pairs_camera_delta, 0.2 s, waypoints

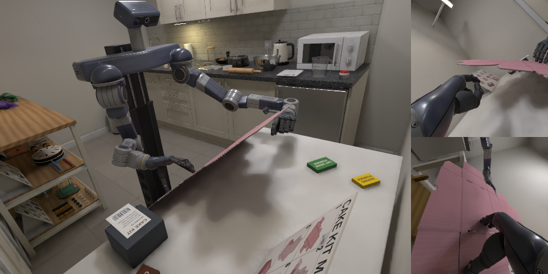R -96 163 873, 63 76 -15, 77 -61 16, 96, tips 15 -13 123, 21 106 124, 4 107 125, -13 107 122, -28 104 102. L 283 11 904, -25 92 -30, 35 37 86, 0, tips 33 -78 95, 29 -109 121, 5 -41 64, -10 -38 58, -22 -37 54. Base. Camera 546, -11 -89 -45

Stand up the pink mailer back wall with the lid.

R: position x=+3 y=+3 z=+0 rotation rx=+1.0 ry=-0.4 rz=+0.0 grip=-7 thumb thumb_x=+3 thumb_y=+8 thumb_z=+2 index index_x=+0 index_y=+0 index_z=+0 middle middle_x=+0 middle_y=-1 middle_z=+0 ring ring_x=+0 ring_y=+0 ring_z=+0 | L: position x=-21 y=+18 z=-25 rotation rx=-0.1 ry=-0.1 rz=-0.1 thumb thumb_x=+0 thumb_y=+0 thumb_z=+0 index index_x=+0 index_y=+0 index_z=+0 middle middle_x=+0 middle_y=+0 middle_z=+0 ring ring_x=+0 ring_y=+0 ring_z=+0 little little_x=+1 little_y=+0 little_z=+1 | base forward=+0 left=+1 turn_left=+0.0
